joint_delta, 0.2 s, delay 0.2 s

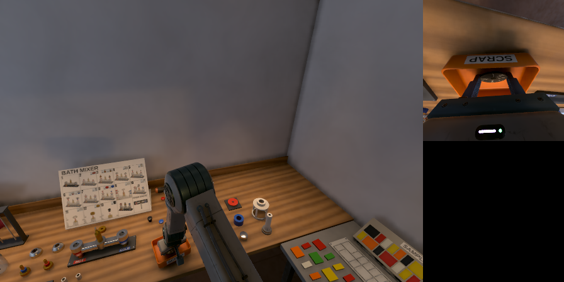R joints -23 53 1 107 14 -2 -14, 574 227 19, 33 15 -93, -40 92 0, 57. Torso joints 595. Base. Camera 14 135 839, 88 -15 -45, -16 -99 0

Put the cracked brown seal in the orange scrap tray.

R501500501498500505500524 B500500500
